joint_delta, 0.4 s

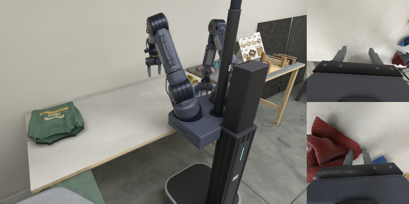R joints 0 45 -21 129 -55 6 -93, 323 -267 835, 0 -1 -100, 73 68 -1, 29. L joints -24 29 -6 95 -18 64 28, 458 107 1082, 0 0 -100, -1 -100 0, 70. Torso joints 592. Base. Camera -612 787 1589, 74 -46 -50, -54 -84 -3

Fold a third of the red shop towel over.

R497505494500498490502498 L500500500498500501500500 B500500500
